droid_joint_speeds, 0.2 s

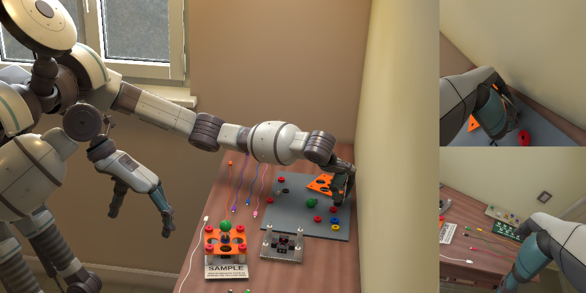R joints 83 65 -30 126 -112 98 -135, 618 -331 319, 0 0 -100, 100 0 0, 119, tips 21 -14 152, 30 130 154, 6 130 155. L joints 81 28 -39 65 10 -99 85, 930 416 33, 7 -2 -100, -28 -96 0, 0, tips 24 -45 133, 27 -69 136, 9 -55 79. Torso joints 465. Base. Camera 1216 -1279 1059, -35 82 -45, 92 40 1

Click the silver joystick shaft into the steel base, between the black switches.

[0.00, 0.00, 0.00, 0.00, 0.00, 0.00, 0.00, 0.00, 0.000, 0.000, 0.000, 0.000, 0.000, 0.000, 0.000, 0.000, 0.000, 0.06, 0.01, 0.03, 0.06, 0.01, -0.11, -0.06, 1.00, 0.000, 0.000, 0.000, 0.000, 0.000, 0.000, 0.000, 0.000, 0.000, 0.000, 0.000, 0.000, 0.00]
